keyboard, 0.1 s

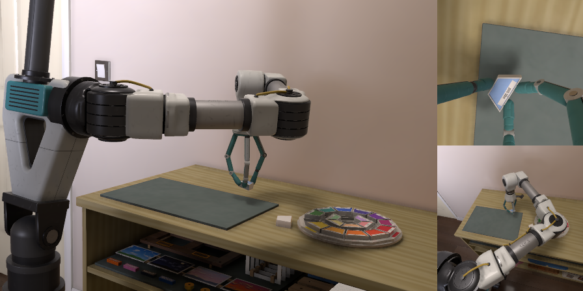R 91 425 1611, 0 100 0, -84 0 -55, 28, tips 0 -32 199, 13 6 199, -13 5 199. Base. Camera 494, 1 19 98, 100 -4 0

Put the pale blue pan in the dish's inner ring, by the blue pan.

> d9 s5 e4 x15
